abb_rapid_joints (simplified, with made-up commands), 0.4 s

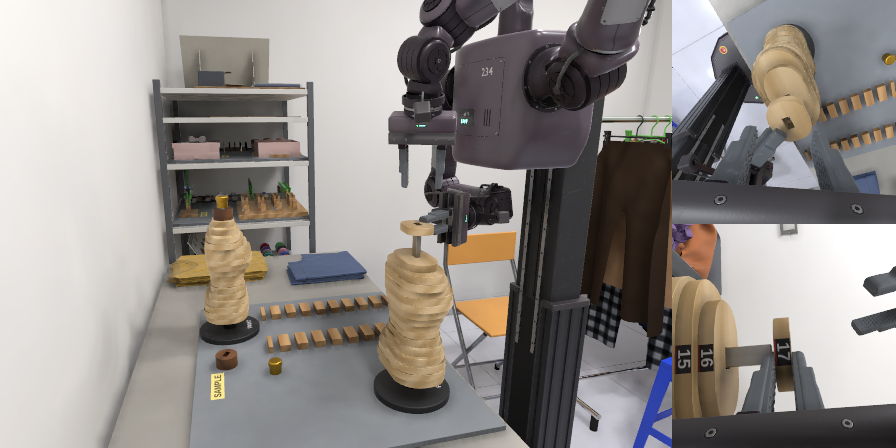R joints -8 19 -86 116 60 3 -99, 305 107 368, 90 44 0, 0 0 100, 14. L joints -25 137 35 131 -48 40 -132, 349 164 468, -13 -20 -97, 84 -55 0, 49. Torso joints 931. Base. Camera 736 898 580, -28 -93 -23, -96 29 0
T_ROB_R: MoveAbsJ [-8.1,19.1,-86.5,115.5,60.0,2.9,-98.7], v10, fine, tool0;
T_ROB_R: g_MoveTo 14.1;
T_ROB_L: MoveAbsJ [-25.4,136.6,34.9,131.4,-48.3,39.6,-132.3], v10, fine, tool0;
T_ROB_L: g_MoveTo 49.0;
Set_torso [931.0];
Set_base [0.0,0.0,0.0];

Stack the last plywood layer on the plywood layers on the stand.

T_ROB_R: MoveAbsJ [-8.5,19.0,-85.7,110.7,59.5,5.4,-94.6], v80, fine, tool0;
T_ROB_R: g_MoveTo 0.3;
T_ROB_L: MoveAbsJ [-25.3,136.5,34.9,131.5,-48.3,39.6,-132.3], v10, fine, tool0;
